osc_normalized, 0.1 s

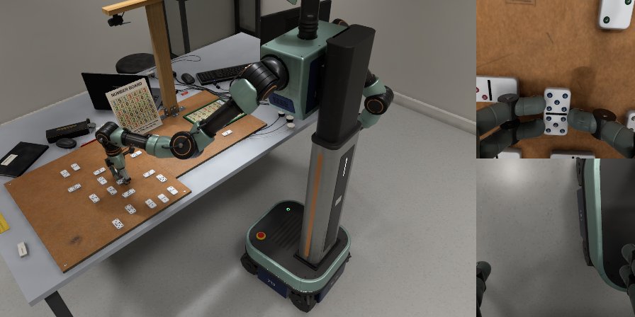R 3 -309 447, 0 0 -100, 9 100 0, 126, tips 0 -75 146, 12 74 147, -12 74 147. L 501 576 757, 0 0 -100, -100 9 0, 18, tips 0 19 129, 12 -16 130, -12 -16 130. Base. Camera -612 1083 1793, 52 -56 -64, -75 -66 -3

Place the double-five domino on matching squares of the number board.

[0.000, 0.000, 0.000, 0.000, 0.000, 0.000, -1.00, 0.000, 0.000, 0.000, 0.000, 0.000, 0.000, 0.000, 0.000, 0.000, 0.001, -0.028, 0.031, -0.004, 0.002, -0.042, 0.95, 0.000, 0.000, 0.000, 0.000, 0.000, 0.000, 0.000, 0.000, 0.000, 0.000, 0.000, 0.000]
